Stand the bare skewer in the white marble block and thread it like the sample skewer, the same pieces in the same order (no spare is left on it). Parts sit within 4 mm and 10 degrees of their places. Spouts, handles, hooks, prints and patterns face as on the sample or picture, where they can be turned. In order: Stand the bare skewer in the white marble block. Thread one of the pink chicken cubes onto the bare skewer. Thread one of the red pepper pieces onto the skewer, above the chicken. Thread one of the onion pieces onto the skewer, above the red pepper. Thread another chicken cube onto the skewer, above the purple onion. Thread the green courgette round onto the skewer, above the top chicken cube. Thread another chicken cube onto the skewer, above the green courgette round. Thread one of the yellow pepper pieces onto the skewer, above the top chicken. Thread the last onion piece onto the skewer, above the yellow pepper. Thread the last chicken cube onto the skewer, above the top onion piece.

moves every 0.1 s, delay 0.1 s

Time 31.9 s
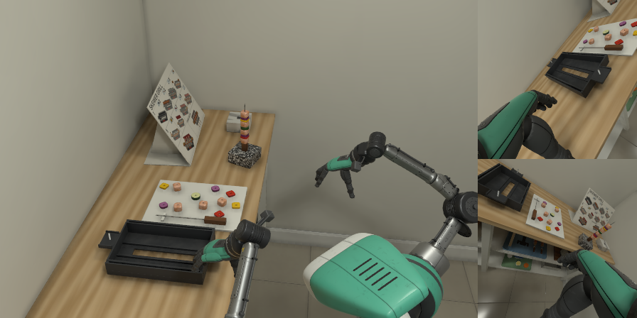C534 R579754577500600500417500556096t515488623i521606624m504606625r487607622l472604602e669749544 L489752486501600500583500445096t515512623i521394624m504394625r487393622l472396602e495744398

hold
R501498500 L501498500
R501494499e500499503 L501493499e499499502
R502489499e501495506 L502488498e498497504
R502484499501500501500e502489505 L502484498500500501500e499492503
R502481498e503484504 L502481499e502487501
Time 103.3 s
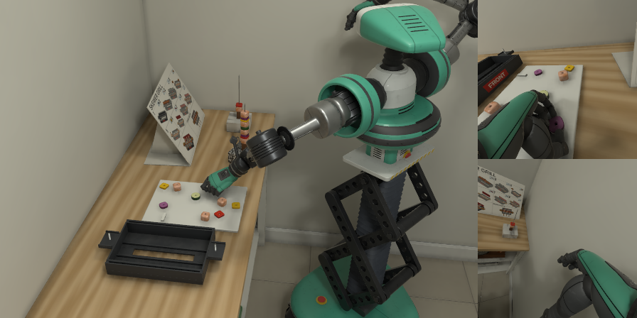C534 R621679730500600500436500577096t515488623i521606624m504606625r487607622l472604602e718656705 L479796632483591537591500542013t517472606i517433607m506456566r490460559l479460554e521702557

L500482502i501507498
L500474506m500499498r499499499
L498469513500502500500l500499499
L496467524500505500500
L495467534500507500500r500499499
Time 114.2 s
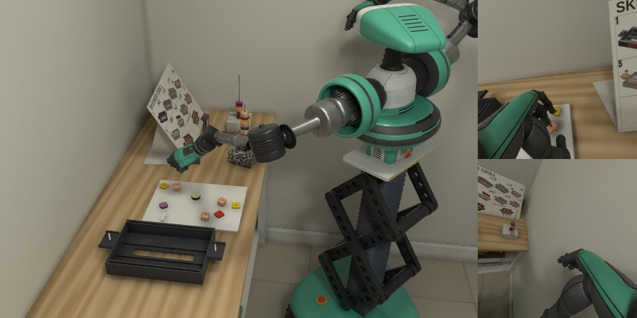C534 R621679729500600500436500577096t515488623i521606624m504606625r487607622l472604602e718656705 L450776636493591541598499518025t517481606i516425607m506457574r490460566l478461559e521697556

L492523479500498500500
L494519486
L497514492500499501500
L498508496
L500504498
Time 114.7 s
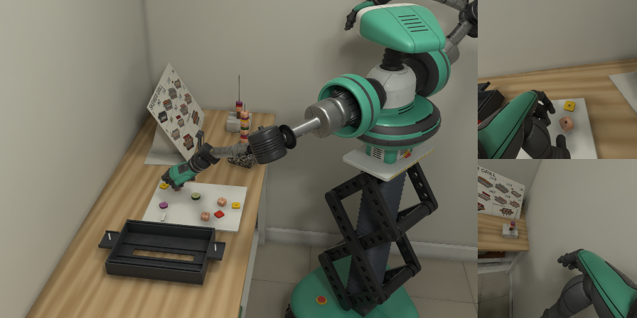C534 R621679730500600500436500577096t515488623i521606624m504606625r487607622l472604602e718656705 L447786629491591541598500520025t517481606i516425607m506457574r490460566l478461559e521699556

L500501499
hold
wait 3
L500499501
hold
hold
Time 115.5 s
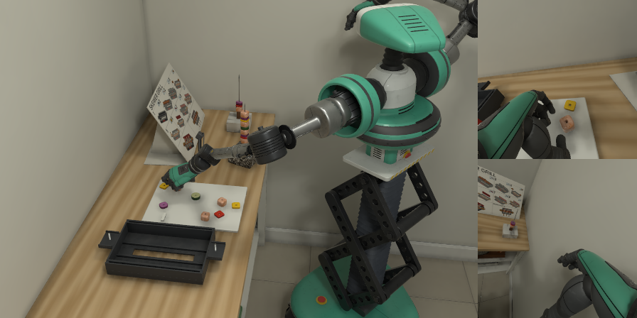C534 R621679730500600500436500577096t515488623i521606624m504606625r487607622l472604602e718656705 L447786629491591541598500521025t517481606i516425607m506457574r490460566l478461559e521699556

hold
L496503505500499500500t500499500i500501500
L493507510500497500500t500494499i501506499m500500498r500500498l500500499
L493510511500497500500t500498500i500502500m500499500r499500500l501500500
L494511509500498500500t500493498i501506498m500500498r500500498l501500499
L496512506500498500500t500502501i500498501m500500501r500500501l500500501e495506511
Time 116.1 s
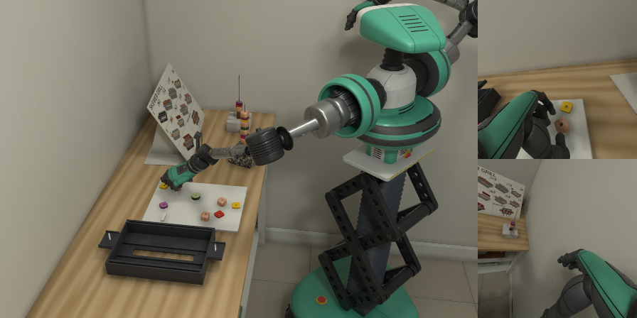C534 R621680730500600500436500577096t515488623i521606624m504606625r487607622l472604602e718656705 L444789633490591540597500524020t517478606i517428607m506456573r490460565l479461559e519704561

L498512502t500501501i500502501l500500501
L499508501t500498501i500503501
L500507500
L500503500t501495500i501505500
Lt500501500i500505500
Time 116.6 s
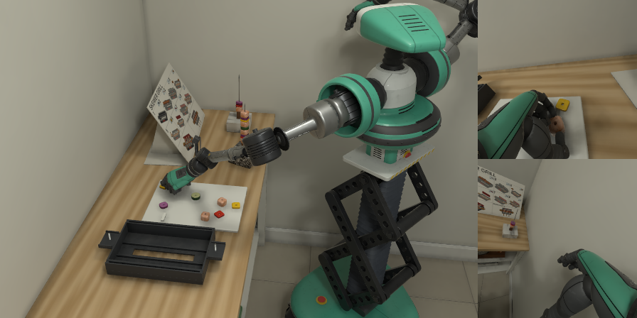C534 R621680730500600500436500577096t515488623i521606624m504606625r487607622l472604602e718656705 L443794634490591540597500525016t517475607i517432607m506457574r490460566l479461560e518706564

Lt500498499i500502499
Lt500492497i501507497m500500498r500500498l500500498
L500501500t501486495i502511494m500500497r500500497l501500497
Lt501486495m500500497
Lt501485495i502513494m500500497r500500497l501499497
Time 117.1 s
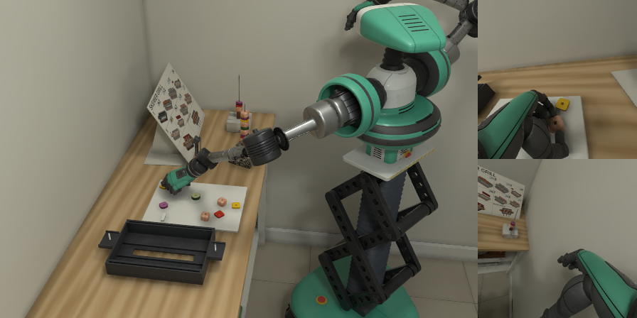C534 R621679730500600500436500577096t515488623i521606624m504606625r487607622l472604602e718656705 L443794634490591540597500525013t517474606i517434607m506456572r490460564l479461557e518706564

Lm500500497r500500497
L500499500m500500497l500500498
L500492500m500500497r500500497l500500498
L500482501500501500500
L502472506500503500500m500500497r500499497l500499498
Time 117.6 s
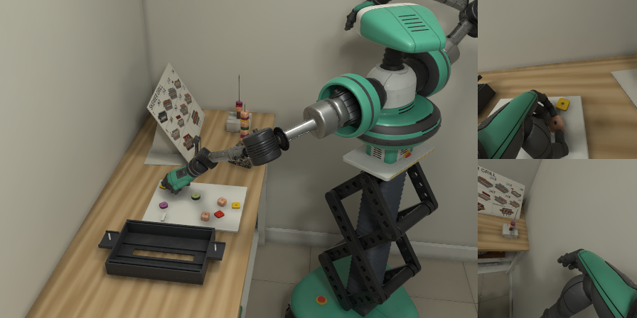C534 R621680730500600500436500577096t515488623i521606624m504606625r487607622l472604602e718656705 L443792634490591540597500525013t517473607i517434607m506456567r490460560l479460554e518704563

L506466512500505500500
L511464523499508500500i503514494m500500497r500499498l500499498
L516466533499510500500
L519471540499508500500
L520475543499506500500m500499499r499499499l500499499
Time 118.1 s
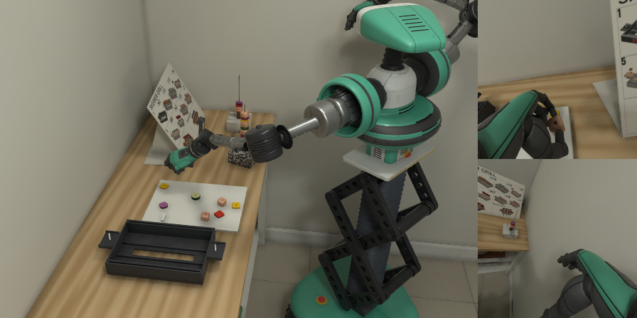C534 R621679730500600500436500577096t515488623i521606624m504606625r487607622l472604602e718656705 L449774645494591540599501512013t517473607i519434608m506456563r490459557l478459552e518700561

L521477545499505499500
L522478545500503500500
L522479545500502500500
L522480545500502500500e489505528
L522480546500502500500
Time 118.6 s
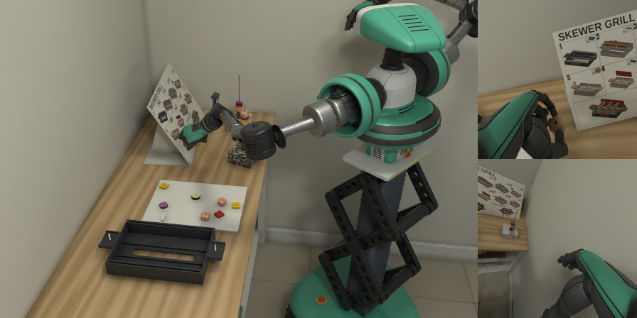C534 R621679730500600500436500577096t515488623i521606624m504606625r487607622l472604602e718656705 L462762670497592539600500506013t517473607i519434608m506455563r490458556l478458551e514704573

L522480546500502500500
L522481546
L522481545500502500500
L522480545
L522480545500502500500e497499541
